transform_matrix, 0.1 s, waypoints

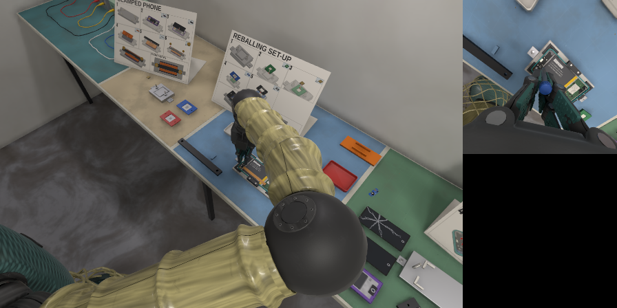R 718 -348 99, 0 0 -100, 13 -99 0, 8. Base. Camera 218 -550 856, 52 26 -81, 44 -90 -1
matrix: 0.991 0.132 -0.003 0.718 0.132 -0.991 0.000 -0.348 -0.003 0.000 -1.000 0.099; gripper: 0.008
base: 0.000 0.000 0.000

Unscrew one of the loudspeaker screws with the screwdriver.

matrix: 0.904 -0.428 -0.002 0.721 -0.428 -0.904 0.005 -0.335 -0.004 -0.003 -1.000 0.101; gripper: 0.006
base: 0.000 0.000 0.001
